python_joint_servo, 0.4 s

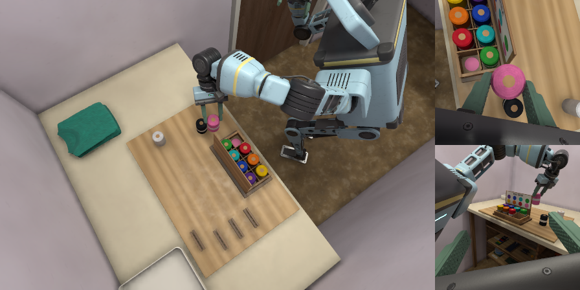R joints 67 7 -1 133 -78 85 -32, 372 -61 243, -12 99 3, 95 11 28, 110. L joints 4 141 21 85 -67 99 136, 491 496 201, -28 45 -85, 84 54 1, 44. Torso joints 278. Base. Camera 336 867 1051, 11 -31 -94, -93 -38 1
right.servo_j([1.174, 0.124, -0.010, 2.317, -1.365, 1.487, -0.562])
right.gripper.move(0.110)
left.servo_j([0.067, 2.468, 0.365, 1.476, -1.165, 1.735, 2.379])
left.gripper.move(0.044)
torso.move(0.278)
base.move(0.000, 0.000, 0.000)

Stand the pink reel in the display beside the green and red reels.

right.servo_j([1.175, 0.124, -0.010, 2.318, -1.366, 1.486, -0.560])
left.servo_j([0.337, 2.315, 0.325, 1.906, -1.290, 1.709, 2.349])
left.gripper.move(0.034)
